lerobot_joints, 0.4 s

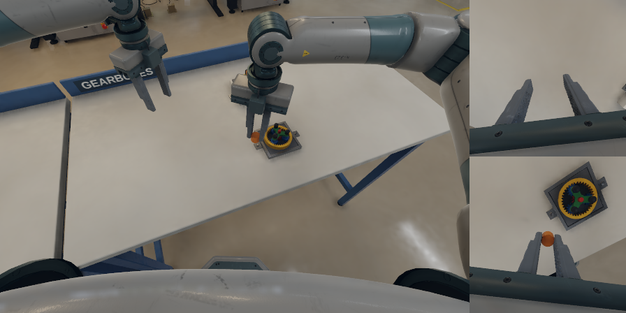R joints 89 24 -89 117 -91 91 -69, 494 -48 104, 0 0 -100, -31 -95 0, 23. L joints 94 44 -92 106 93 -90 124, 592 235 137, 0 0 -100, 88 -47 0, 60. Torso joints 734. Base. Camera 126 3 565, 54 1 -84, 2 -100 0
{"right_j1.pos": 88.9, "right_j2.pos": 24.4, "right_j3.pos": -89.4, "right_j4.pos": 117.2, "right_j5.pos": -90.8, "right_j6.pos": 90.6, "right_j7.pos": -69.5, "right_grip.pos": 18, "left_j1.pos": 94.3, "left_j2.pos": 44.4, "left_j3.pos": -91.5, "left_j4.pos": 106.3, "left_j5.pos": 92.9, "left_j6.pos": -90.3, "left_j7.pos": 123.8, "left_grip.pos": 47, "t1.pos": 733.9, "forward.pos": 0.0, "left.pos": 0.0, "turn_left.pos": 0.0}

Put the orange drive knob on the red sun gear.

{"right_j1.pos": 88.4, "right_j2.pos": 33.2, "right_j3.pos": -90.8, "right_j4.pos": 112.1, "right_j5.pos": -92.1, "right_j6.pos": 89.1, "right_j7.pos": -83.3, "right_grip.pos": 0, "left_j1.pos": 94.3, "left_j2.pos": 44.4, "left_j3.pos": -91.5, "left_j4.pos": 106.3, "left_j5.pos": 92.9, "left_j6.pos": -90.3, "left_j7.pos": 123.7, "left_grip.pos": 47, "t1.pos": 734.2, "forward.pos": 0.0, "left.pos": 0.0, "turn_left.pos": 0.0}
